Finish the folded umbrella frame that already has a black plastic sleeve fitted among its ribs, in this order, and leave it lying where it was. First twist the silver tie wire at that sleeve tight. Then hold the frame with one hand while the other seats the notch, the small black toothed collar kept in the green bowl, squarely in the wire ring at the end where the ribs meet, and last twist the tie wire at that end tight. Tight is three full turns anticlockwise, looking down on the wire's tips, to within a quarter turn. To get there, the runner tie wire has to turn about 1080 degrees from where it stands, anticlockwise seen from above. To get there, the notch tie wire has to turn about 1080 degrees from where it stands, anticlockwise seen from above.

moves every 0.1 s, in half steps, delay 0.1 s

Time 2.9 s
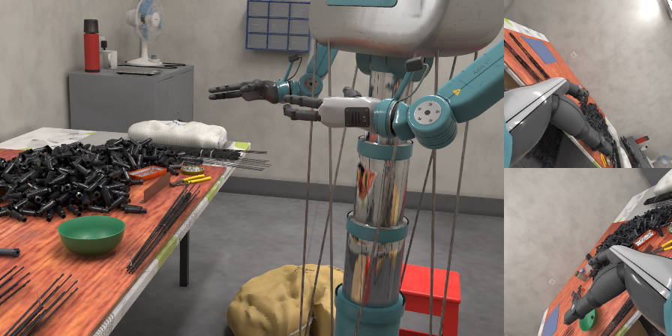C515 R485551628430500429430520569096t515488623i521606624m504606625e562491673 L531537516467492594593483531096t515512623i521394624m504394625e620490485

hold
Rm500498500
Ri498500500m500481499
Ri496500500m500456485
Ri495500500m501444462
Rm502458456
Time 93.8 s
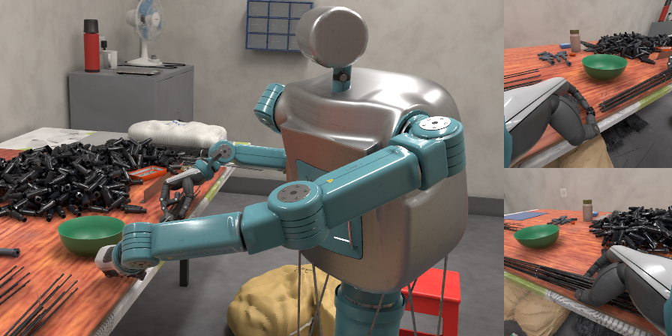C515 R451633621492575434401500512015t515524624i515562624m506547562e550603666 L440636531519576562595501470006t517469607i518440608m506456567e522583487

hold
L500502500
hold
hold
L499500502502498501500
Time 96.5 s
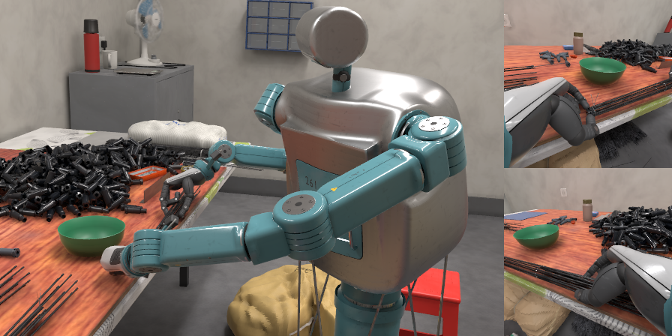C515 R451633622492575434401500512015t515524624i516562624m506547562e550603666 L441637538514571569597503477006t517468606i518439608m506456567e525587485

L497500501t500500499
hold
L499500504m500500501
Li500503499
L501500504
Lt500498499
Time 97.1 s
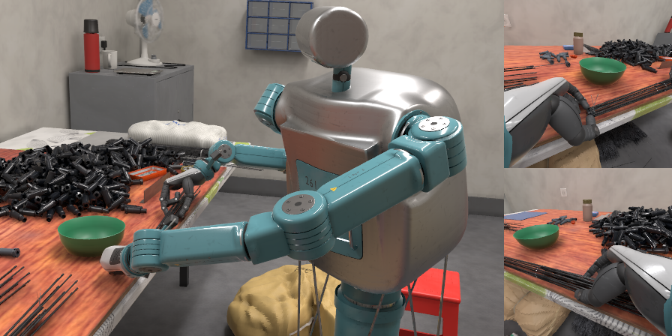C515 R451633622492575434401500512015t515524624i516562624m506547562e550603666 L440637538514571569597503477006t517469606i518440608m506456568e525587485

Li501503498m500500499
Lt501497499i501504498
Lm500499498
L499502502i501505498m500499498
L500502500m500500497
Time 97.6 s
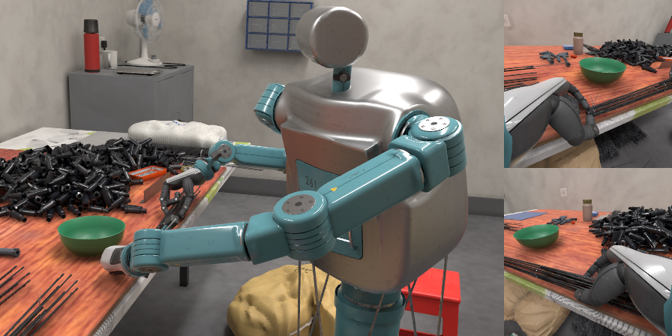C515 R451633622492575434401500512015t515524624i516562624m506547562e550603666 L441637538514571569597503477006t516469606i518440608m506456566e525587485

L498502499m500500497
hold
L499500497t500499499i500503498m500500501
Lm500500503
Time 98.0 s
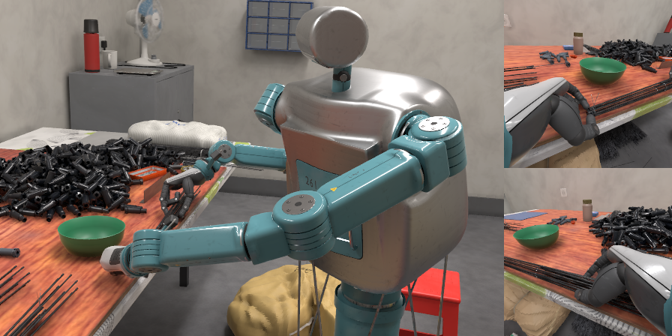C515 R451633622492575434401500512015t515524624i516562624m506547562e550603666 L440637538514571569597504477006t517469607i518440608m506455563e525587485

Lt500500499
L499502497m500500503
hold
hold
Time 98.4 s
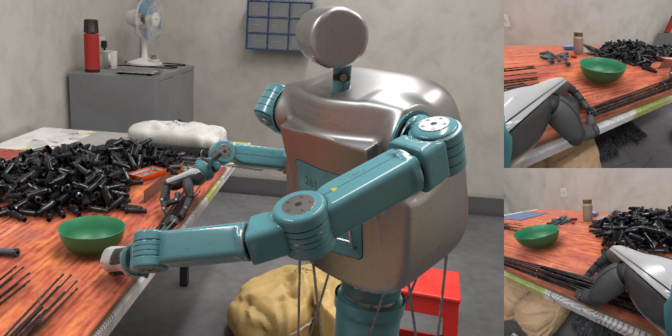C515 R451633622492575434401500512015t515524624i516562624m506547562e550603666 L440637537514571569597504477006t517469607i518440608m506456566e525587485

L500500500
Rt502511498i500497499 Li500502499
Rt501504500i500499500m500500501 Li500501500
Rt500499500i500501500 Lt500501500i500499500
Rt500499500i500501500 Lt500502500
Rt500498500i500502500 Lt500503501i500498500
Rt500498500i500503500 Lt500503500i500497500
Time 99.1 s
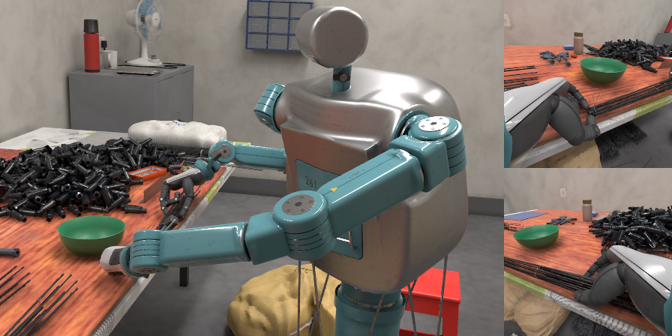C515 R451633622492575434401500512019t515522624i516563624m506547562e550603665 L440637537514571569597503477008t517470606i518439607m506456567e525587485

Rt500495500i500509501m500499503 Lt500507501i499491500m500501503
Rt500492500i499511501m500499505 Lt499510500i498488500m500501505
Rt500494500i499510501m500498508 Lt499507500m500500505
Rt500499500m499498510 Lm500500504
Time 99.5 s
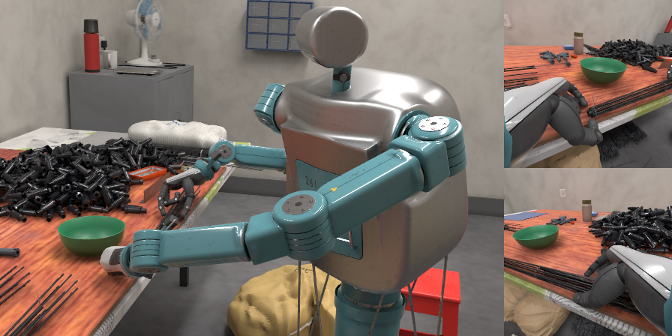C515 R451632622492575434401500512029t515516624i515573625m507546563e550603665 L440637537514571569597503477021t517479607i517429608m506457571e525587485

Ri500503500m499496513
Rm499499514 Li500499500
Rm500501514
Rm500503513 L498502499
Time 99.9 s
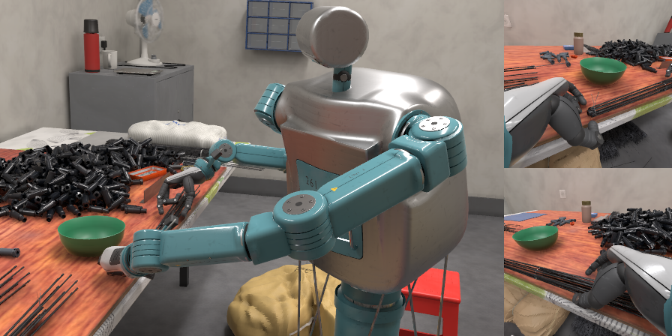C515 R451632622491575434401499513028t515516624i515577626m506542571e550603665 L441637537514571569597504477024t516480607i516426608m506457574e525587485

hold
Rm499503510 L499500497
R504518495m499502508
R504516495m499502507 L496498492
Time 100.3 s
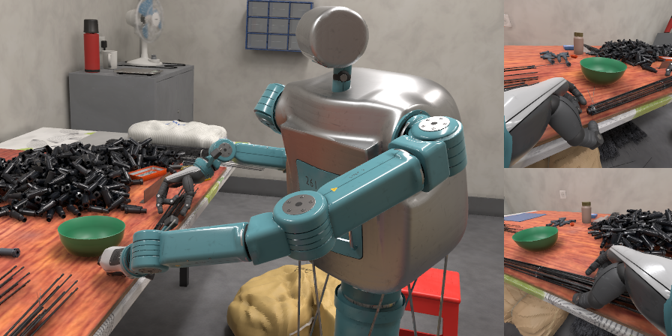C515 R451631622491575435401498512030t515516624i515577626m506545578e550603666 L441637537514571569597503477024t516480607i516425608m506457574e525587485

R505514493m500501506 L496492486
R505510493m500501505 L500472475
R504506495m500500504 L509452463
R504500495m500499503 L529446449
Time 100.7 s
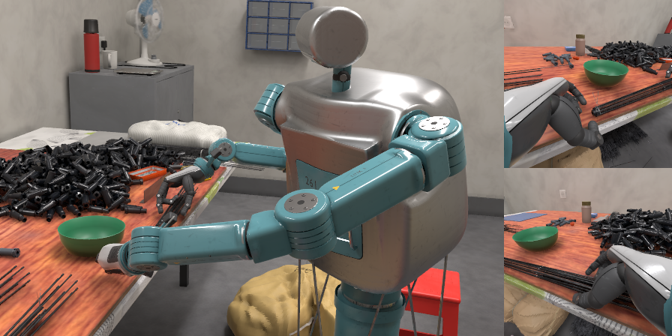C515 R451631622491575435401499512031t515516624i515577626m506546579e550603666 L441633533514571569597504477024t516480607i516425608m506457574e525586483

R504494495 L550450435e551468414
R502490501m500499500 L566460426e565472411
R501486509m500499498 L575468427e573478420
R501482515m500500496 L578472428e578482430
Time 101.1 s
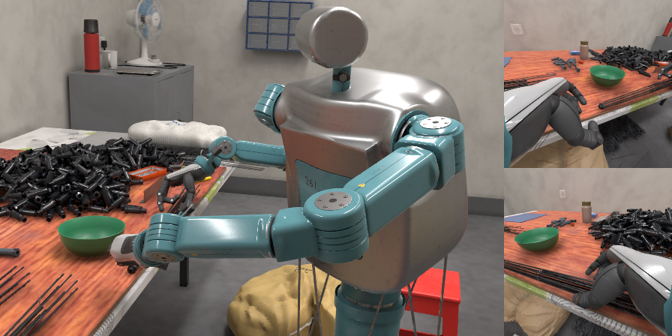C515 R451629622492574434401500512030t515516624i515577626m506544581e550602666 L452623519513571569597504477024t516480607i516425608m506457574e535579466

R503478520m500500495 L578474428e579484439
R502482518 L578474428e581484446
R502488513 L578474428
Rm500499498 L578472428
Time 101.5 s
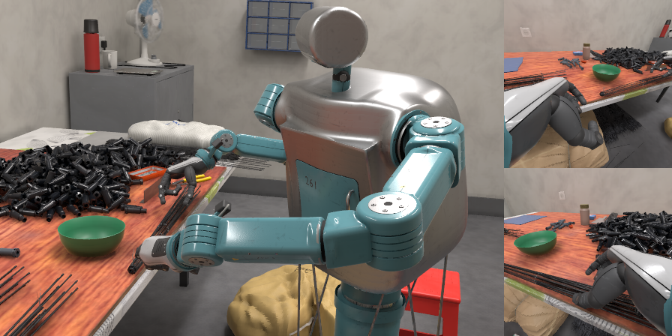C515 R452625626492574434401500512030t515516624i515577626m506544576e551599668 L468617503513571569597504477024t516480607i516425608m506457574e553575452

R501498503 L576474429
L567478437
L554482449e552486484
L530490470
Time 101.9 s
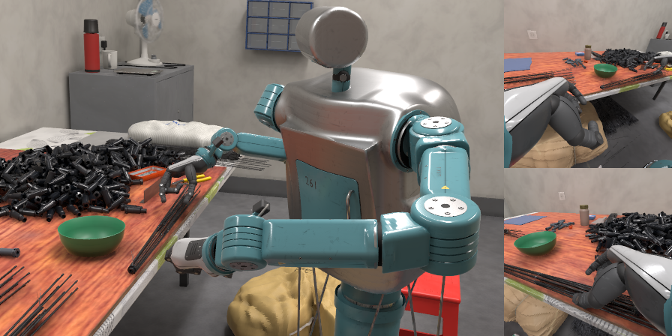C515 R452625626492574434401500512029t515516624i515577626m506544575e551599669 L485611488513571569597504477024t516480607i516425608m506457574e572572444

R498500499 L510498491
hold
R500500500
L500498500
R500490500e501490504 L500488500e502514507
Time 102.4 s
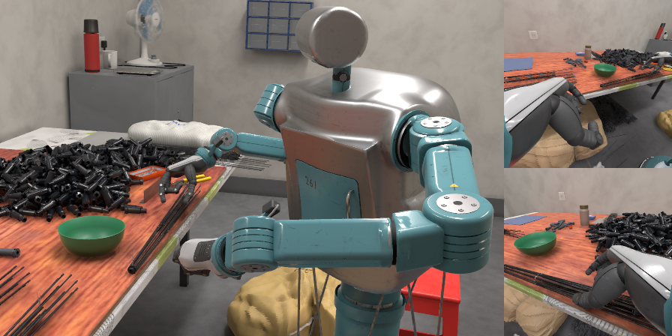C515 R452625626492574433401500512029t515516624i515577626m506543575e551599669 L486611487514571569597504477024t516480607i516425608m506457574e573571444

R500474500499500502500e500474511 L500472500e505522517
R501458503e500462517 L502458501e504516525
R501450503e497458520 L502448501e501506528
R500448500e495460520 L500448500e496498528
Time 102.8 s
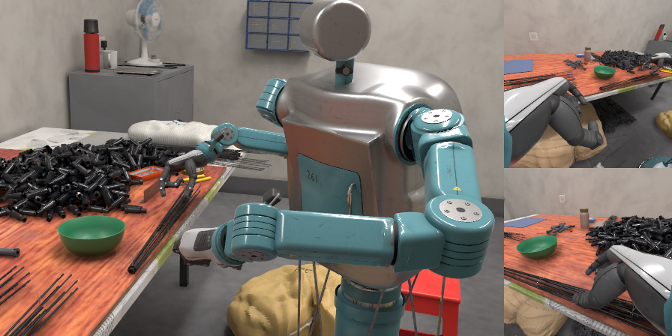C515 R452619627491574433401499512029t515516624i515577626m506543575e551594671 L486605487514571569597504477024t516480607i516425608m506457574e574574446

R501456498e495466513 L500458500e495490526
R500462500e496468511 L500462500e495486526
R500460500e496468511 L498462499e493486527
R500462500e496468511 L497462501e489488530
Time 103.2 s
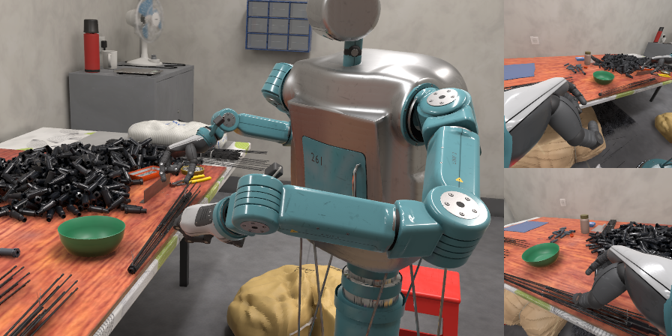C515 R452609627491574433401500512029t515516624i515577626m506543575e550586674 L486595487514571569597503477024t516480607i516425608m506457574e573572452

R498470499e495470509 L498474499e491490533
R498486499501500498500e496480505 Le489500530
Re497492501
hold
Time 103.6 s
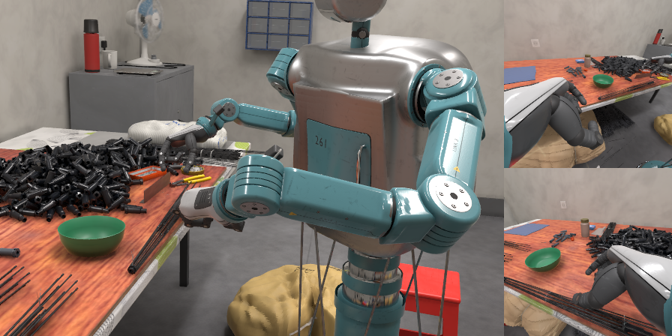C515 R452603627492574433401500512029t515516624i515577626m506543575e549580676 L486589487514571569597504477024t516480607i516425608m506457574e571571459

hold
hold
R495500483504500499500t500502500i500498500
R488504462509500499500t500507500i500492500
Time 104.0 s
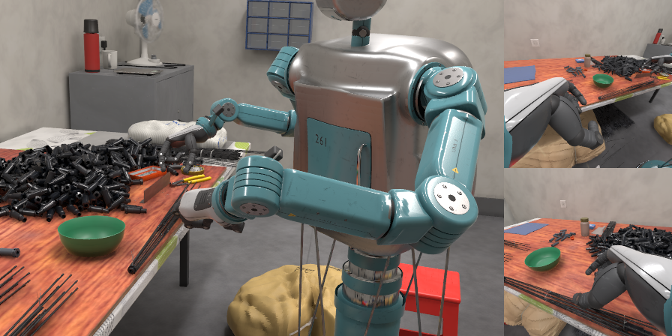C515 R452603627492574433401501512029t515516624i515577626m506543575e549580676 L486590487514571569597503477024t516480607i516425608m506457574e571571459

R478506435513500498500t500512500i500488500
R473506414518500498500t500508500i500492500
R469506402522500499500t500504499i500495499m500500499
R467508400522500497500t500499500i500497500m501500500
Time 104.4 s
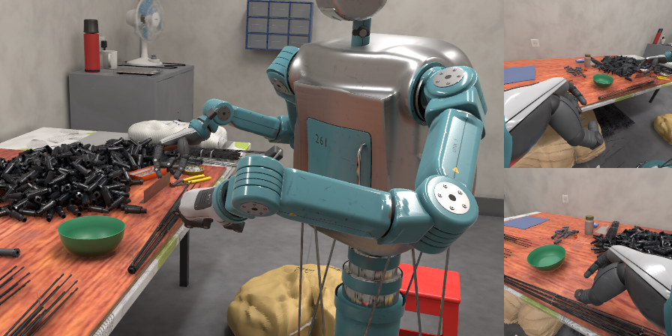C515 R448605614493580441401501512015t515525624i515567626m506543574e537587674 L486589487514571569597503477024t516480607i516425608m506457574e571571459

R469508396522500497500t500503500m501500500
R471508395524500498500t500502500m500500501
R478506393524500498500t500500501i500498499m499500500
R483506392524500498500t500505499i500494498m499500499
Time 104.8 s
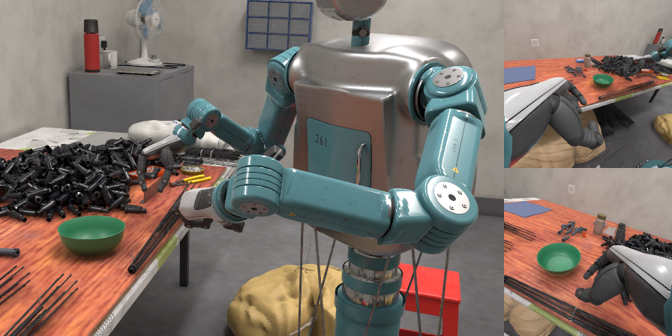C515 R441607590495590457401500513012t515528624i515565626m507543574e502597659 L486589487514571569597503477024t516480607i516425608m506457574e571571459

R490506390526500499500t500501500i499500500m500501500
R497508389527500497500t500504499i500498500
R504506387527500497500t501507499i501494499m500500498
R506506387527498497500t500500501i500502500m500499500
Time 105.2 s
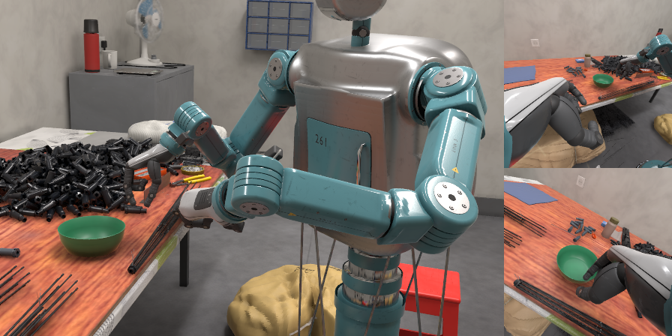C515 R439609570496596473401500514009t515530624i515563625m506544574e488600639 L486589487514571569597503477024t516480607i516425608m506457574e571571459

R507510390531498496500t500498501m500500501
R507516394531500496500
R508524412522500497500
R506534434511498500500
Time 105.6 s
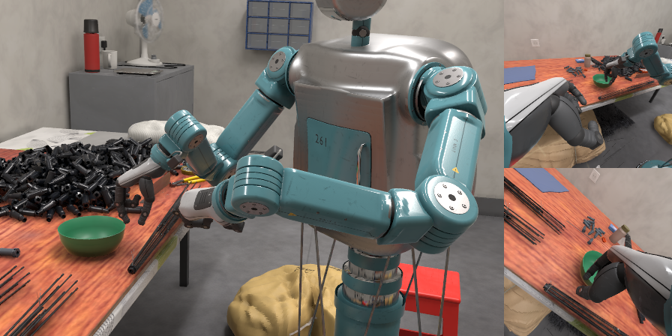C515 R440612548499600495401500514009t515530625i515564625m506544574e480597610 L486589487514571569597503477024t516480607i516425608m506457574e571571459

R502544463
R501546485
R501540498498500499500
R500528500
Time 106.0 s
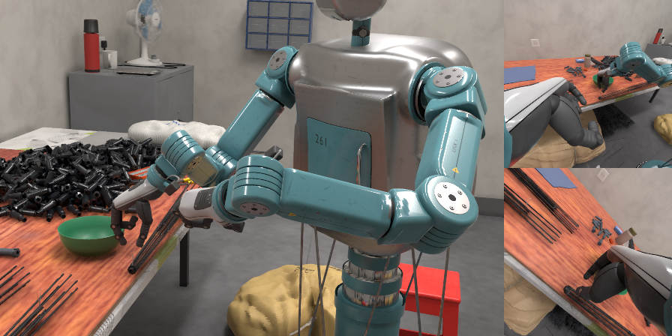C515 R441620538499600501401499513010t515529625i515564625m506544575e482597602 L486589487514571569597503477024t516480607i516425608m506457574e571571459

R500518500
R500512500
hold
hold
